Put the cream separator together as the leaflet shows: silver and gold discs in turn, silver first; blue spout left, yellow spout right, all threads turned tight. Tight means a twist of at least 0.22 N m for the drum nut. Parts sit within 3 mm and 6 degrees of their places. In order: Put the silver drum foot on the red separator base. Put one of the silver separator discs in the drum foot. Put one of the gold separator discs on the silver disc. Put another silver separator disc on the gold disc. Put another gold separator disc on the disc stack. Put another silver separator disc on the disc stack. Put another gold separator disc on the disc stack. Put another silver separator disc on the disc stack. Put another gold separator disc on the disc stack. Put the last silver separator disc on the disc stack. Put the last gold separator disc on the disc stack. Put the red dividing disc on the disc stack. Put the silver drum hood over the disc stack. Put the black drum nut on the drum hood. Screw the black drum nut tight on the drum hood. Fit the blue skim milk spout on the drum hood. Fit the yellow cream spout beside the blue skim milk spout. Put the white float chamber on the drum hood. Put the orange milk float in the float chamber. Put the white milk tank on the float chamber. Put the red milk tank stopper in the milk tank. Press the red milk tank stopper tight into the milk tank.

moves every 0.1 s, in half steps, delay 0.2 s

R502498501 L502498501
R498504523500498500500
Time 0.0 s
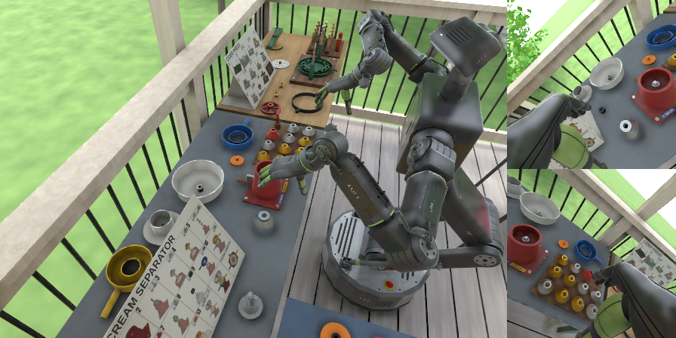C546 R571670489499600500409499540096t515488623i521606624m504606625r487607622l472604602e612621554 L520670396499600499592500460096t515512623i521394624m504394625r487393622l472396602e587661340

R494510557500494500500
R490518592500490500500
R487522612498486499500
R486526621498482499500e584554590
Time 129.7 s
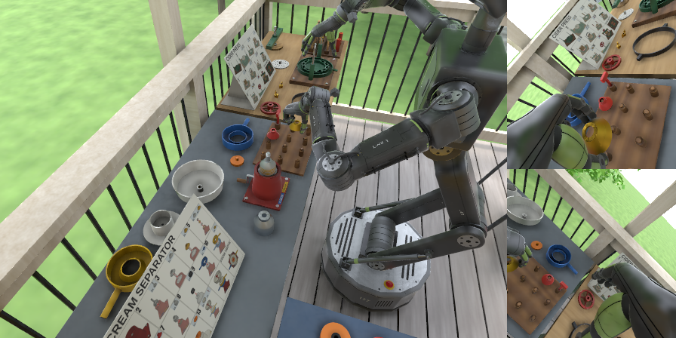C546 R563645545500600500401500515096t515488623i521606624m504606625r487607622l472604602e649607586 L538692492499600501554501416055t515488624i524418625m506419626r490460565l478461559e555657397

L434468403500488500500
L435478401500490500500i500501500
L435492401500490500500
L437502406500492500500
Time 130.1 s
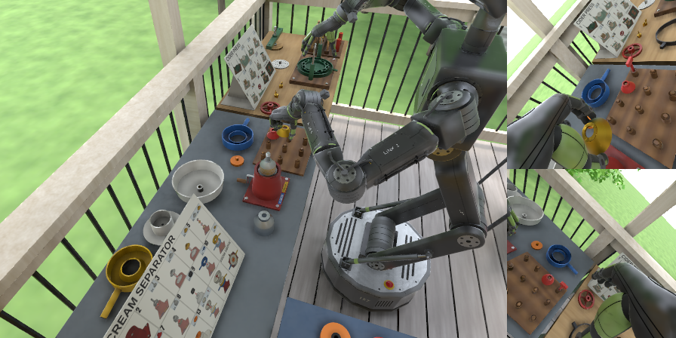C546 R563645545500600500401500515096t515488623i521606624m504606625r487607622l472604602e649607586 L524684471499600501561501421055t515488624i523418625m506419626r490460565l478461559e556649380

L449512423500494500500e520480456
L464518442500496500500
L481530469
L495540491
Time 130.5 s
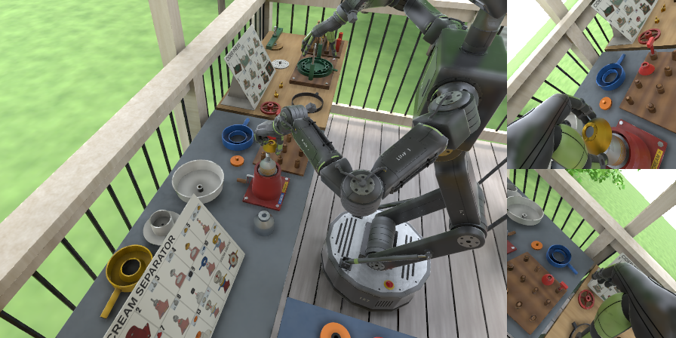C546 R563645545500600500401500515096t515488623i521606624m504606625r487607622l472604602e649607586 L512685453500600501566501424055t515488624i524418625m506419626r490460565l478461559e562644367

L502528501
L504508502
hold
hold
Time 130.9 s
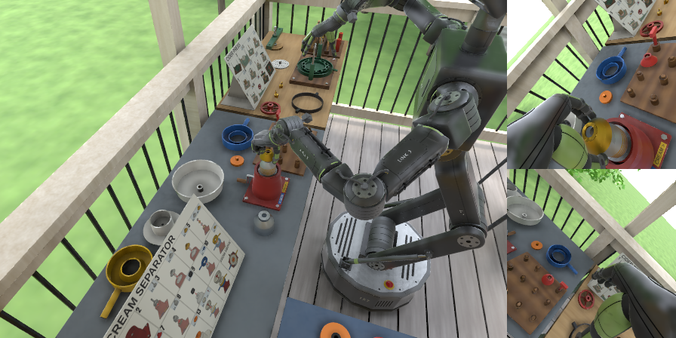C546 R563645545500600500401500515096t515488623i521606624m504606625r487607622l472604602e649607586 L510692450500600501566501425055t515488624i524418625m506419626r490460565l478461559e563645366

hold
hold
L502498501
hold
L504498502
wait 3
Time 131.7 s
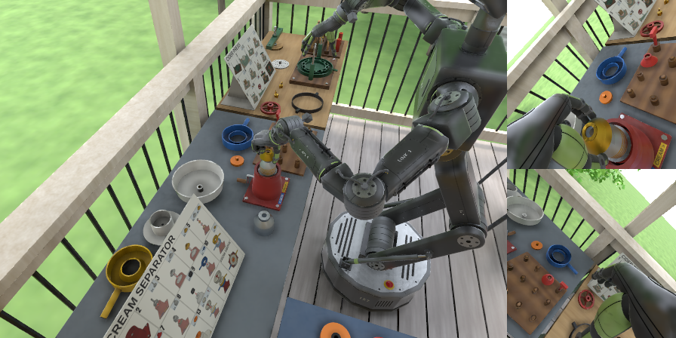C546 R563645545500600500401500515096t515488623i521606624m504606625r487607622l472604602e649607586 L510692451500600501566501425055t515488624i524418625m506419626r490460565l478461559e563645366

L500500500
L500504500
L500508500
L503512499
L503514499
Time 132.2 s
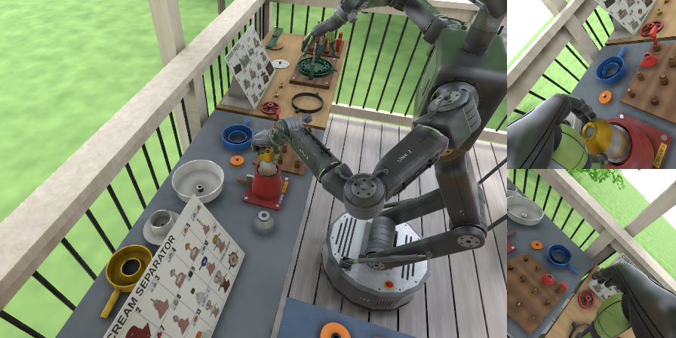C546 R563645545500600500401500515096t515488623i521606624m504606625r487607622l472604602e649607586 L510693451500600501566501425055t515488624i524418625m506419626r490460565l478461559e563646366

L503516499
L503520499
L503522499
L502518501
